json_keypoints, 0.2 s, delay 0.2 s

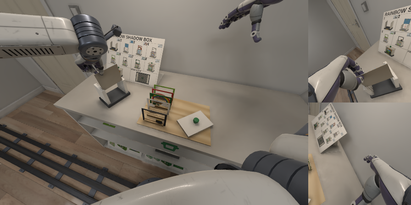R 480 -440 346, 0 0 -100, 100 0 0, 96, tips 15 -37 106, 21 130 107, 4 130 108, -12 131 104, -31 125 84. L 588 106 212, 21 -3 -98, -76 -64 -14, 0, tips 16 -44 122, 22 -56 124, 5 -59 125, -10 -40 66, -22 -39 59. Base. Camera 126 -21 471, 64 -18 -75, -26 -96 0
{"right": {"points": [479.5, -440.3, 465.9, 421.7, -440.2, 345.8, 537.7, -440.6, 346.0], "thumb": [15.3, -36.6, 106.3], "index": [21.2, 129.8, 107.1], "middle": [3.9, 130.4, 107.7], "ring": [-12.4, 130.6, 104.3], "little": [-30.6, 124.7, 83.8]}, "left": {"points": [562.7, 110.3, 328.8, 580.2, 100.0, 210.1, 595.3, 112.7, 213.0], "thumb": [16.1, -43.6, 121.8], "index": [21.7, -55.9, 123.6], "middle": [5.1, -58.5, 125.2], "ring": [-9.7, -40.0, 65.8], "little": [-21.6, -38.5, 59.4]}, "base": [0.0, 0.0, 0.000]}

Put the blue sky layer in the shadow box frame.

{"right": {"points": [479.3, -439.9, 466.1, 421.6, -439.8, 345.9, 537.6, -440.2, 346.2], "thumb": [15.4, -36.7, 106.5], "index": [21.1, 129.3, 106.7], "middle": [4.1, 130.9, 107.5], "ring": [-12.7, 130.9, 104.4], "little": [-30.2, 124.5, 84.0]}, "left": {"points": [570.4, 101.4, 303.3, 583.7, 95.5, 183.8, 598.9, 108.3, 186.5], "thumb": [17.2, -50.1, 119.3], "index": [20.8, -51.5, 122.0], "middle": [5.1, -57.5, 124.8], "ring": [-9.8, -40.3, 65.3], "little": [-21.5, -38.6, 59.4]}, "base": [-0.1, 0.0, 0.000]}
